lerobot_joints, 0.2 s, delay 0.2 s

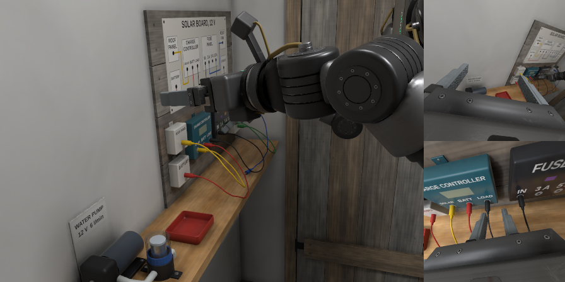R joints 21 10 -2 102 -40 -72 -139, 645 -244 181, 71 6 -70, 9 -100 1, 32. L joints -15 50 52 136 -57 -2 -97, 449 431 446, 90 -41 -15, -41 -91 -1, 110. Torso joints 917. Base. Camera 210 959 553, 36 -88 -31, -93 -36 -6
{"right_j1.pos": 21.1, "right_j2.pos": 9.8, "right_j3.pos": -2.4, "right_j4.pos": 101.8, "right_j5.pos": -39.9, "right_j6.pos": -72.4, "right_j7.pos": -139.0, "right_grip.pos": 29, "left_j1.pos": -14.6, "left_j2.pos": 50.0, "left_j3.pos": 52.3, "left_j4.pos": 135.8, "left_j5.pos": -57.3, "left_j6.pos": -1.7, "left_j7.pos": -97.3, "left_grip.pos": 100, "t1.pos": 916.6, "forward.pos": 0.0, "left.pos": 0.0, "turn_left.pos": 0.0}

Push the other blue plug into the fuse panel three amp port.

{"right_j1.pos": 15.7, "right_j2.pos": 17.1, "right_j3.pos": 17.8, "right_j4.pos": 100.6, "right_j5.pos": -68.5, "right_j6.pos": -47.5, "right_j7.pos": -138.5, "right_grip.pos": 29, "left_j1.pos": -14.6, "left_j2.pos": 49.9, "left_j3.pos": 52.2, "left_j4.pos": 135.8, "left_j5.pos": -57.3, "left_j6.pos": -1.8, "left_j7.pos": -97.4, "left_grip.pos": 100, "t1.pos": 917.3, "forward.pos": 0.0, "left.pos": 0.0, "turn_left.pos": 0.0}
